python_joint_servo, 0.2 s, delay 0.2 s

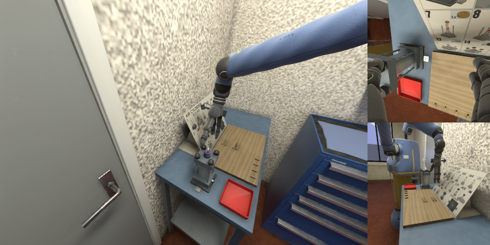R joints 124 18 -127 100 -54 47 -167, 700 -11 170, -32 12 -94, 87 -34 -34, 152, tips 0 -95 175, 15 91 178, -15 91 178. Torso joints 634. Base. Camera 144 15 619, 81 17 -56, 20 -98 0
arm.servo_j([2.172, 0.306, -2.221, 1.742, -0.949, 0.827, -2.907])
arm.gripper.move(0.152)
arm.move_thumb(0.000, -0.095, 0.175)
arm.move_index(0.015, 0.091, 0.178)
arm.move_middle(-0.015, 0.091, 0.178)
torso.move(0.634)
base.move(0.000, 0.000, 0.000)

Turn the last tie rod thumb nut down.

arm.servo_j([2.187, 0.343, -2.224, 1.800, -0.949, 0.796, -2.903])
arm.move_thumb(0.000, -0.087, 0.179)
